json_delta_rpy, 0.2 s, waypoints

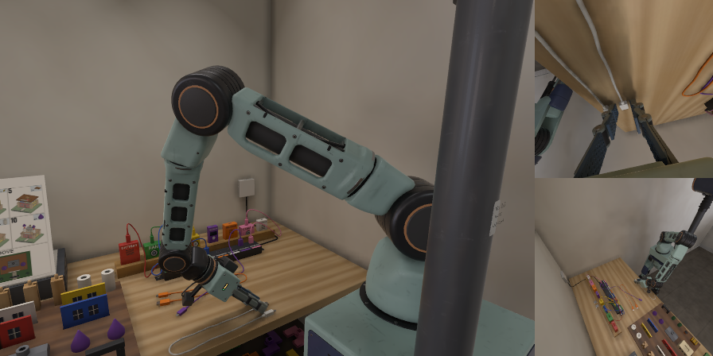R 400 49 24, -4 -71 -71, 100 -5 0, 28. Camera -192 448 518, 78 -58 -22, -59 -80 0

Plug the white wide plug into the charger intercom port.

{"arm": {"position": {"x": 0.0, "y": 0.0, "z": -2.0}, "rotation": {"roll": 0.2, "pitch": -0.1, "yaw": 0.0}, "grip": 0.13}}
